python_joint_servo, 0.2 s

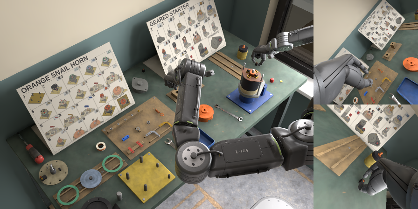R joints 83 56 -120 80 57 -22 52, 586 -365 20, 0 1 -100, 100 3 0, 10, tips 13 23 105, 13 56 105, 5 36 63, -8 34 56, -18 33 50. L joints 80 63 -69 113 69 -71 35, 533 239 272, 0 0 -100, -97 26 0, 8, tips 13 -25 105, 13 -54 105, 6 -37 62, -8 -33 56, -18 -33 50. Torso joints 767. Base. Camera -83 862 1164, 51 -43 -74, -66 -76 -1
right.servo_j([1.450, 0.976, -2.102, 1.391, 0.989, -0.392, 0.911])
right.gripper.move(0.010)
right.move_thumb(0.013, 0.023, 0.105)
right.move_index(0.013, 0.056, 0.105)
right.move_middle(0.005, 0.036, 0.063)
right.move_ring(-0.008, 0.034, 0.056)
right.move_little(-0.018, 0.033, 0.050)
left.servo_j([1.388, 1.108, -1.209, 1.981, 1.206, -1.244, 0.617])
left.gripper.move(0.008)
left.move_thumb(0.013, -0.025, 0.105)
left.move_index(0.013, -0.054, 0.105)
left.move_middle(0.006, -0.037, 0.062)
left.move_ring(-0.008, -0.033, 0.056)
left.move_little(-0.018, -0.033, 0.050)
torso.move(0.767)
base.move(0.000, 0.000, 0.000)

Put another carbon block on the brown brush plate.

right.servo_j([1.440, 0.972, -2.098, 1.384, 0.979, -0.388, 0.918])
right.gripper.move(0.011)
right.move_thumb(0.013, 0.022, 0.104)
right.move_little(-0.018, 0.033, 0.051)
left.gripper.move(0.007)
left.move_index(0.012, -0.054, 0.105)
left.move_little(-0.018, -0.033, 0.049)
